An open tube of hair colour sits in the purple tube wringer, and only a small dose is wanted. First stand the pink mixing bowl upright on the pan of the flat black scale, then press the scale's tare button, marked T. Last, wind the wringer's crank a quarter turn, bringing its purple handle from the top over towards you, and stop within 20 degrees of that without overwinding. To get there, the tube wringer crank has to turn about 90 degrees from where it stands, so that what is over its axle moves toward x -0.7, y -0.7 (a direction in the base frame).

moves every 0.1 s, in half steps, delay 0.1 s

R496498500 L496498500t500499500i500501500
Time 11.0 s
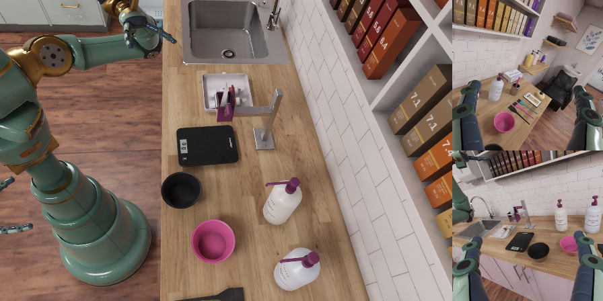C558 R420640305584508554552518417083t500451596i500549597e353690292 L477603377561507421426470440083t500550596i500451597e459655439

L501514490504502500500t500490500i500512500
L508538475508504497500t500488500
R498500500 L512562459514504497500t500489500i500511500
L517578448518506496500t500492499i500510499
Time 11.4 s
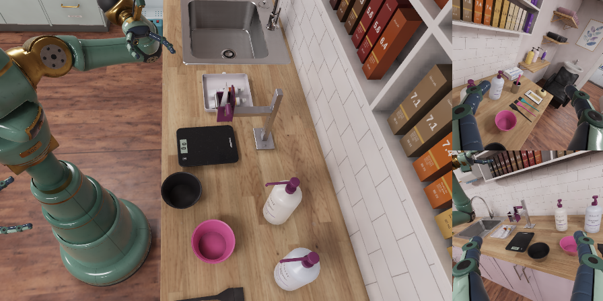C558 R420640305584508554552518417083t500451596i500549597e353690292 L479609373559510420424473441067t500540597i500461597e459658438

L518588442520508494500t500494500i500511500
L518590440522508494500t500495500i500511500
L518590442522508496500t500495500i500512500
L517590444520506496500t500494500i500511500
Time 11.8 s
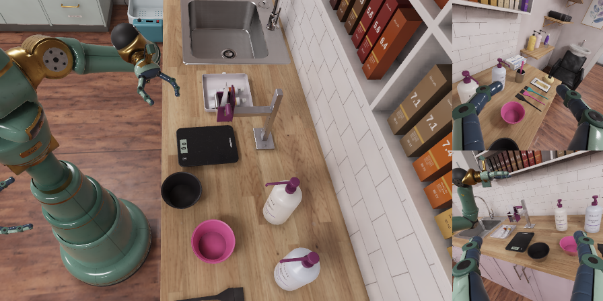C558 R420640305584508554552518417083t500451596i500549597e353690292 L483628360555520419420485441049t500532597i500472597e457667435

L515590444520506494500t500493500i500505500
L512592443520508494500t500492500i500504500
L511592445520508496500t500492500
L509594445522508496500t500495500
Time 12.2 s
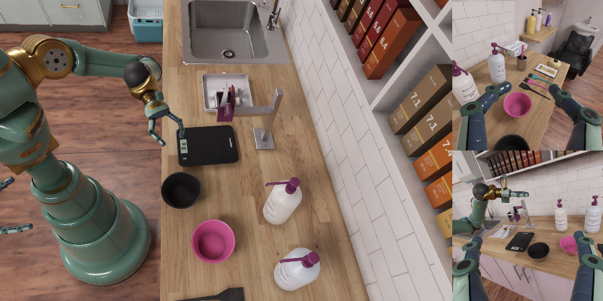C558 R420640305584508554552518417083t500450596i500549597e353690292 L487648347552530420417496444033t500524597i500480597e456673432

L507594447522508496500t500499500i500503500
L505594447520506496500t500493498i500512497
L505596447520506494500t500498500i500501500e490538455
L503596447520508494500i500498500e489534453
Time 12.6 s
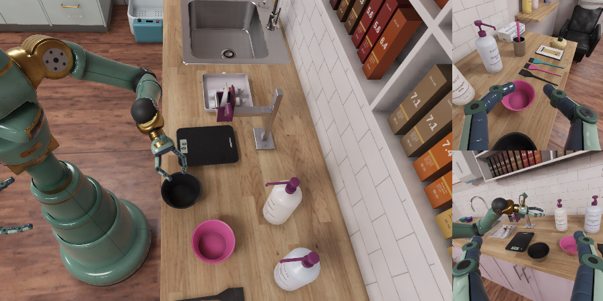C558 R420640305584508554552518417083t500450596i500549597e353690292 L489670335549541423414507449021t500518596i500486596e455679425

L503596449520508496500e489528453
L503594449520508496500
L503594449520508496500
L505596449522506494500
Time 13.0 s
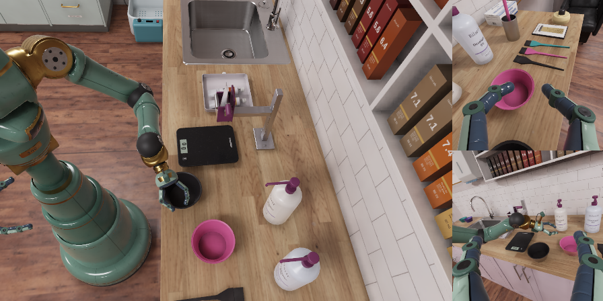C558 R420640305584508554552518417083t500450596i500549597e353690292 L490691324546551427412517456025t500519597i500482597e452686415

L511596451522506494500
L520594454520508496500
L525582463518508496500
L524564474514506497500
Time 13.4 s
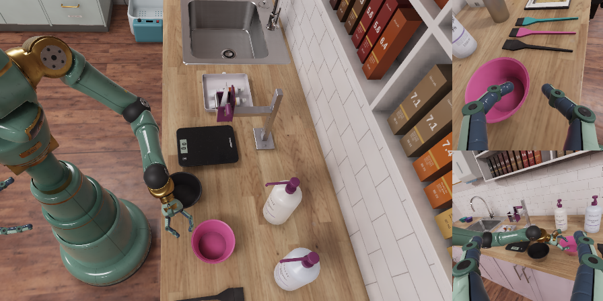C558 R420640305584508554552518417083t500450596i500549597e353690292 L494712313544560433410526465026t500519597i500482597e451689403

L515538486508502497500
L506514495
hold
hold
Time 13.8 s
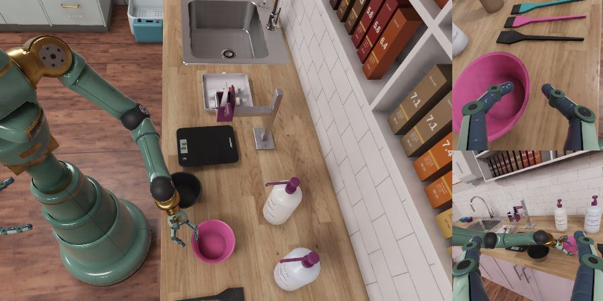C558 R420640305584508554552518417083t500450596i500549597e353690292 L497720310544563435410530468026t500519597i500482597e451688396

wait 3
L496496504
hold
hold
L500500502
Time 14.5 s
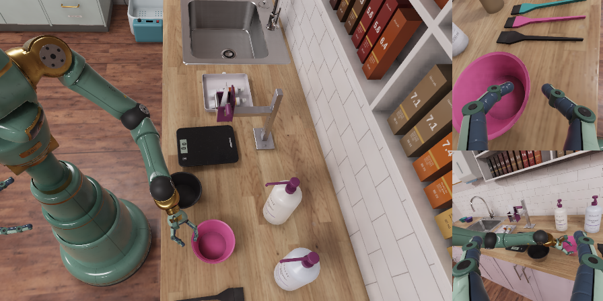C558 R420640305584508554552518417083t500450596i500549597e353690292 L497719311544563435410530468026t500519597i500482597e451688396

L504514498
L509530493
L515536490500500502500
L517536490t500495500i500505500
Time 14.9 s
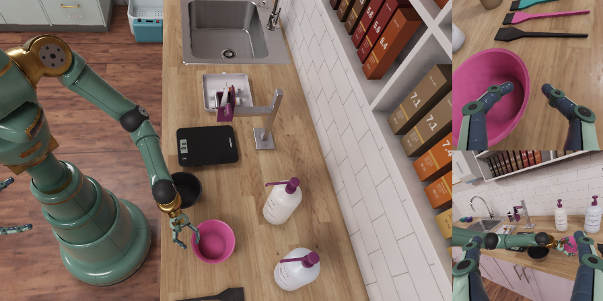C558 R420640305584508554552518417083t500450596i500549597e353690292 L498724309544563435410529468026t500519597i500482597e451688394

L513536493
L512532495t500495500
L506518497t500495500i500505500
Lt500495500i500505500
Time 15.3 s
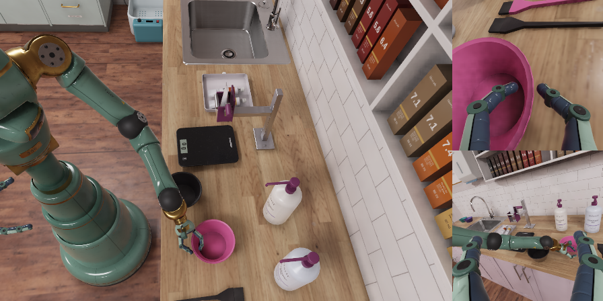C558 R420640305584508554552518417083t500450596i500549597e353690292 L502731308543563436410529468016t500514597i500486597e451687388

Lt500495500i500505500
Lt500495500i500505500
Lt500495500i500505500
Lt500495500i500505500
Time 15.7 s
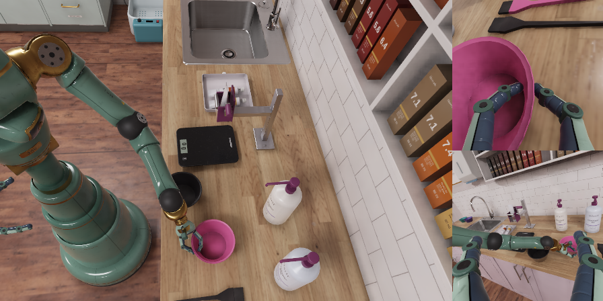C558 R420640305584508554552518417083t500450596i500549597e353690292 L502732307543563436410529468005t500508597i500492597e451687387

Lt500495500i500505500
L498498502t500499499i500502499
L498494502t500488493i500518489
L498474502t500478483i500531473
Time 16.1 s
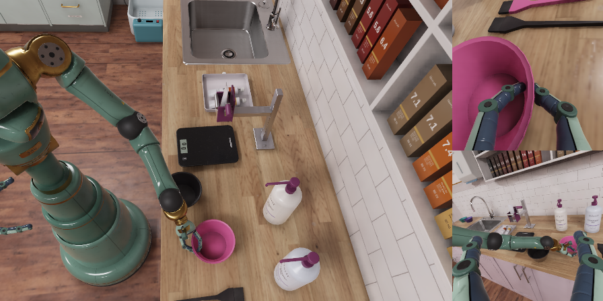C558 R420640305584508554552518417083t500450596i500549597e353690292 L502731307543563436410529468000t500505597i500494597e451687387

L498450502t500473476i500535462
L498428502i500534463
L498416502t500476479e517488514
L498424502t500477481i500535462e515488509
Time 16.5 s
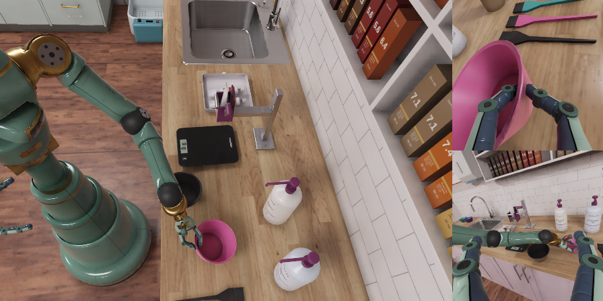C558 R420640305584508554552518417083t500450596i500549597e353690292 L502720307543563436410529468000t500501594i500494596e453685390

L498444502t500478483e512488503
L498468502
hold
hold
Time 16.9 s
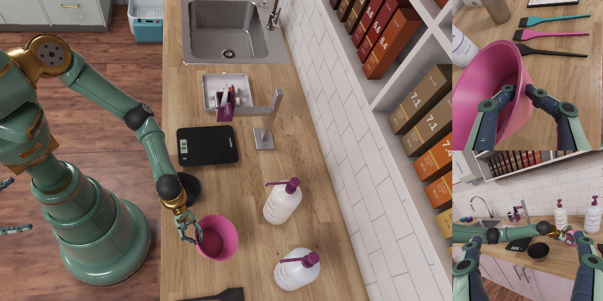C558 R420640305584508554552518417083t500450596i500549597e353690292 L502710307543563436410529468000t500501594i500495596e455683392

hold
L499498526501506490500
L499498552502510480500i500535460
L499496576503512472500
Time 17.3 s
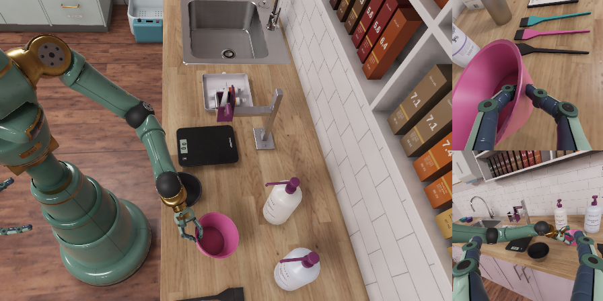C558 R420640304584508554552519417083t500450596i500549597e353690292 L502710311544561435411533470000t500501594i500495596e456684395

L499496591505512467500
L498498601505512467500
L498500605503510470500
L499500609502502480500
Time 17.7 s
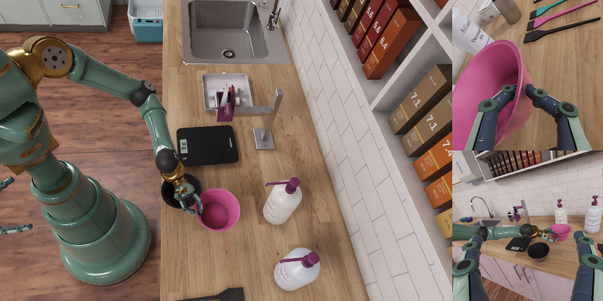C558 R420640305584508554552518417083t500450596i500549597e353690292 L502710331552552432418554479000t500501594i500495596e455683415

L499500611501492488500e462494586
L499502611501486494500e447504576
L497504611502484498500e440504568
L497504611500484500500e436504561
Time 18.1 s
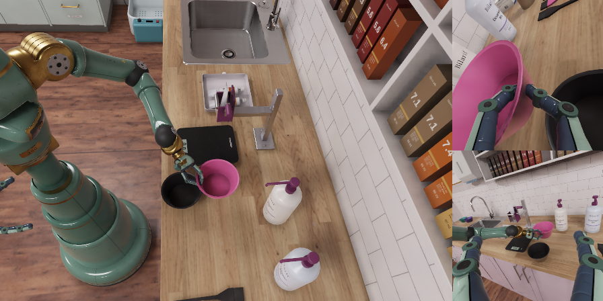C558 R420640305584508554552518417083t500450596i500549597e353690292 L502710355560549437424561475000t500501594i500495596e447681435

L499508611500482500500e431506553
L499518611500482500500t500478483i500535459e428510541
L499528609500482500500e427514531
L498536605500482498500e432514521
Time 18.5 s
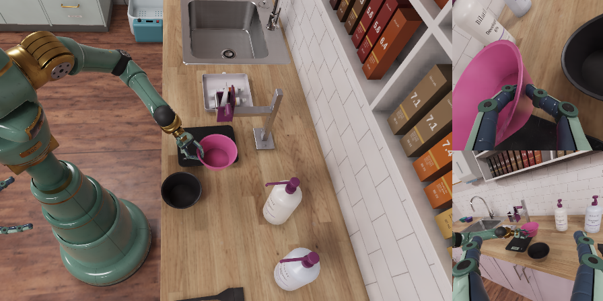C558 R420640305584508554552518417083t500450596i500549597e353690292 L502713378567549444428560466000t500501594i500495596e432682447

L498540601500482498500e443510514
L498534583502484500500e459504510
L498526560502488500500e472504505
L499514532t500479484i500535458e486504501
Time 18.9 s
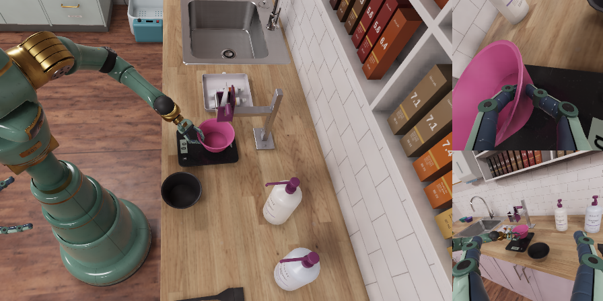C558 R420640305584508554552518417083t500450596i500549597e353690292 L502721398574549453433561458000t500501594i500495596e419684451

Le496502498
L498498502
L496498500
L496500500
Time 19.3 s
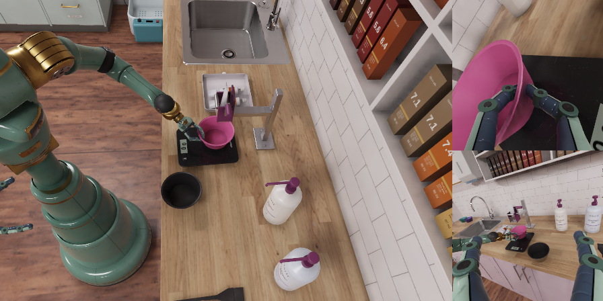C558 R420640305584508554552518417083t500450596i500549597e353690292 L502723401574549454433561457000t500502594i500495596e418684451

L498508500
L498518502
L498522504
L496520504t500483489i500531470
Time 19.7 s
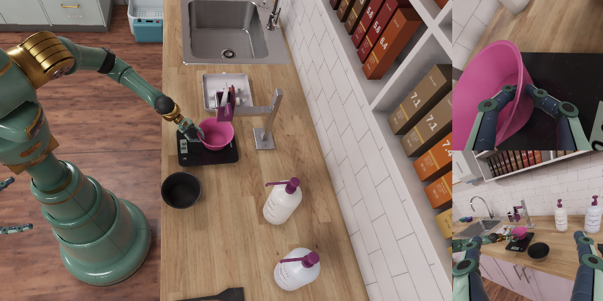C558 R420640305584508554552518417083t500450596i500549597e353690292 L502726401574549454433561457000t500502594i500495596e418684450

L496512502t500494497i500514493
Lt500501500i500499500
Lt500503500i500497500
Lt500505500i500496500
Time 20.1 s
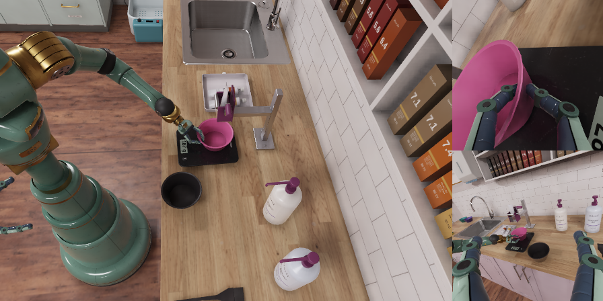C558 R420640305584508554552518417083t500450596i500549597e353690292 L502728402574549454433561457000t500503595i500492597e418685450

Lt500515501i500489499
Li500489499
Li500492500
Lt500504501i500497500
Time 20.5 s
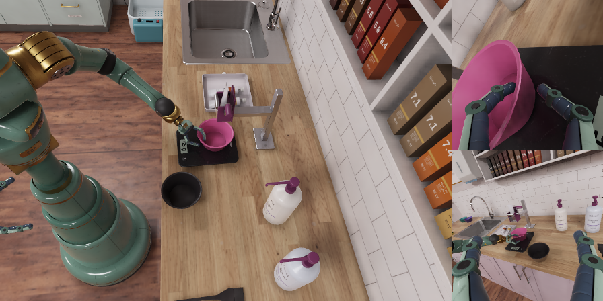C558 R420640305584508554552518417083t500450596i500549597e353690292 L502728402574549454433561457022t500516596i500483596e418685450

hold
hold
hold
L490478499
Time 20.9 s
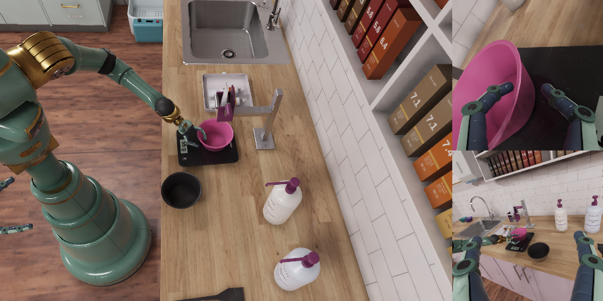C558 R420640305584508554552518417083t500450596i500549597e353690292 L502728402574549454433561457026t500518596i500482597e418685450

L482456498
L473450495498498504500
L467456487497496510500
L460476478494494519500
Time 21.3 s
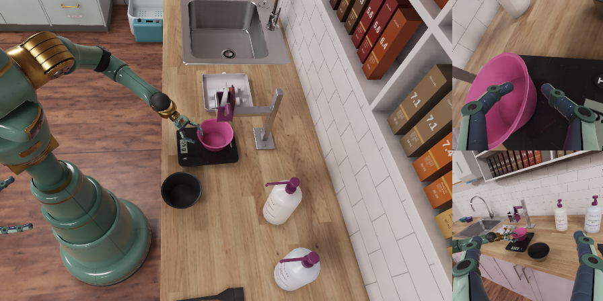C558 R420640305584508554552518417083t500450596i500549597e353690292 L498720401574550455432559456026t500518596i500482597e414684452

L461502472492492525500
L475526470493492529500
L489542473493492531500
L496548478493492529500
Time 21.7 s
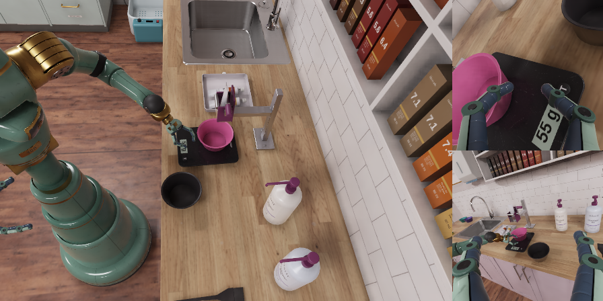C558 R420640305584508554552518417083t500450596i500549597e353690292 L492722395565561456425543449026t500518596i500482597e411687449

L498544484494494523500
L499532490495496513500
L500524496499498506500
L498520498
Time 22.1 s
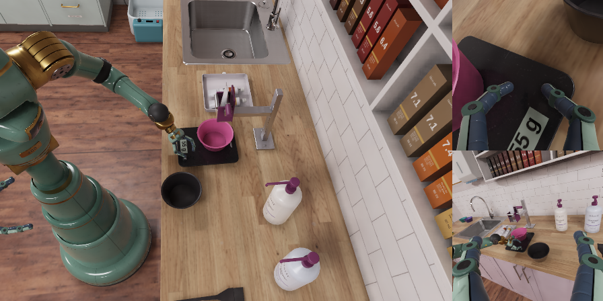C558 R420640305584508554552518417083t500450596i500549597e353690292 L492731391558568456422530445026t500518596i500482597e414690445

L498516500500500500500
L498510500
L498504502
hold
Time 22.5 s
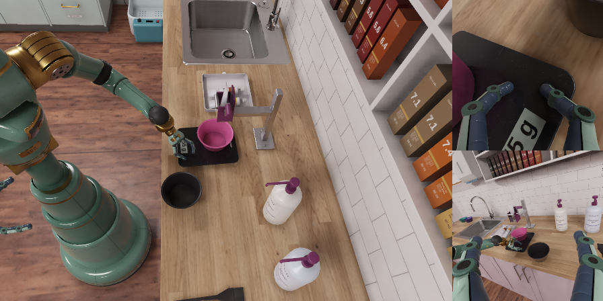C558 R420640305584508554552518417083t500450596i500549597e353690292 L491734391558568456422530444024t500517596i500482597e415691444

Lt500502500
L498498502t500506500i500497500
L498476502t500507501
L498446502502502500500t500507501
L504420500506508501500t500503500
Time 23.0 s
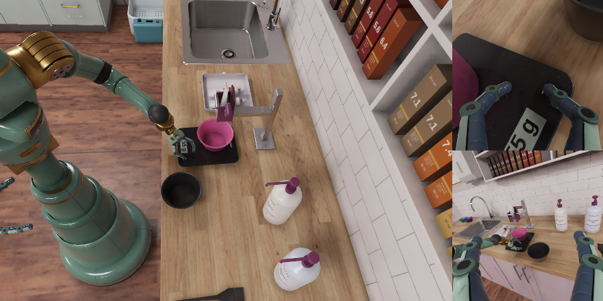C558 R420640305584508554552518417083t500450596i500549597e353690292 L491730391557569456422529445032t500522596i500480597e415691444

L512404497512512503500t500499500e543466526
L518396496514514503500t500498500e554460523
L518394498514514503500
L518396498514516503500
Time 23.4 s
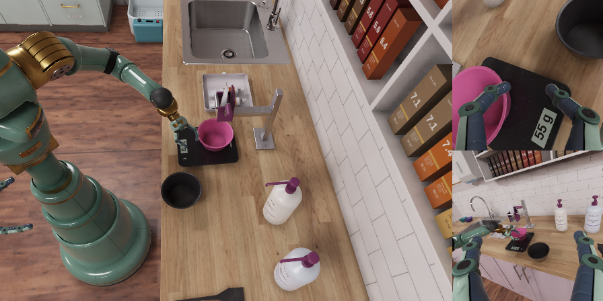C558 R420640305584508554552518417083t500450596i500549597e353690292 L495710391552574457417532454032t500522596i500479597e423684450

L518396498514516503500
L520396498514516503500
L522398498514514503500
L533402505514516503500
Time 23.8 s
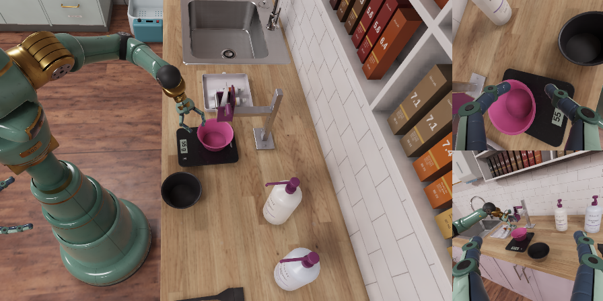C558 R420640305584508554552518417083t500450596i500549597e353690292 L499688390546579460412535468032t500522596i500479597e436670453

L544408514514516503500
L558422522516516502500
L567438530516516502500
L559456528512512501500
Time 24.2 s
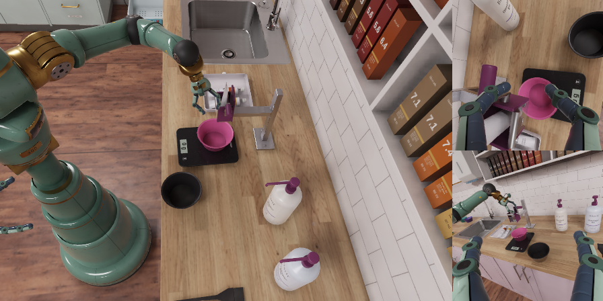C558 R420640305584508554552518417083t500450596i500549597e353690292 L510670394539585464408535483032t500522596i500479597e448653452

L545470524508508501500
L523484514504504500500
hold
hold
